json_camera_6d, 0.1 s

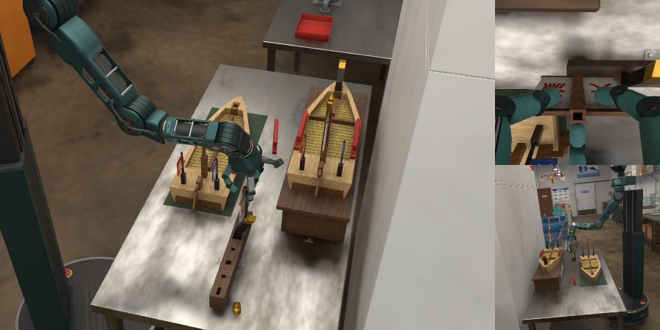R -7 72 1706, -3 77 64, -68 45 -57, 44, tips 0 -30 152, 26 15 152, -27 15 152. Base. Camera 1294, 2 -77 -64
{"arm": {"position": [-0.007, 0.072, 1.706], "rotation": [0.731, 0.452, -0.511, -0.682, 0.454, -0.573], "gripper": 0.044, "thumb": [0.000, -0.030, 0.152], "index": [0.026, 0.015, 0.152], "middle": [-0.027, 0.015, 0.152]}, "base": [0.000, 0.000, 0.000]}

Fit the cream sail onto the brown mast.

{"arm": {"position": [-0.007, 0.072, 1.706], "rotation": [0.731, 0.452, -0.512, -0.682, 0.454, -0.573], "gripper": 0.038, "thumb": [0.000, -0.026, 0.152], "index": [0.022, 0.013, 0.152], "middle": [-0.024, 0.014, 0.152]}, "base": [0.000, 0.000, 0.000]}
